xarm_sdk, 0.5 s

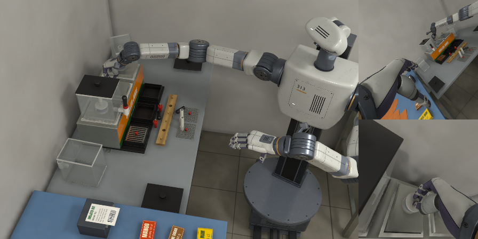R 342 -901 236, 10 -5 -99, 11 -99 6, 4, tips 15 36 124, 23 56 125, 6 55 125, -10 43 56, -22 42 51. L 573 -88 458, 0 -36 -93, 0 93 -36, 96, tips 15 12 123, 21 -106 124, 4 -106 125, -13 -107 122, -28 -104 102. Base. Camera 1433 152 1527, -59 -35 -73, -52 85 1
right.set_servo_cartesian([342.3, -901.2, 236.0, 176.7, -5.3, 6.9])
right.set_gripper_position(39)
right.move_thumb(15.1, 35.9, 124.2)
right.move_index(23.4, 55.7, 124.6)
right.move_middle(6.5, 54.8, 124.9)
right.move_ring(-10.0, 43.2, 56.0)
right.move_little(-22.0, 42.0, 51.1)
left.set_servo_cartesian([573.0, -88.0, 458.1, -158.9, 0.0, -179.8])
left.set_gripper_position(850)
left.move_thumb(15.0, 12.0, 123.1)
left.move_index(21.1, -105.6, 124.2)
left.move_middle(4.0, -106.2, 125.3)
left.move_ring(-12.6, -106.9, 121.5)
left.move_little(-28.1, -104.4, 102.2)
base.move(0.0, 0.0, 0.0)

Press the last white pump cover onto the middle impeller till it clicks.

right.set_servo_cartesian([342.8, -901.4, 240.2, 176.4, -5.4, 7.0])
right.set_gripper_position(0)
right.move_thumb(16.1, 41.7, 122.7)
right.move_index(23.1, 54.3, 124.2)
right.move_middle(6.5, 53.7, 124.8)
right.move_ring(-9.9, 42.1, 59.4)
right.move_little(-20.9, 40.8, 53.2)
left.set_servo_cartesian([573.0, -87.9, 458.0, -158.9, 0.0, -179.8])
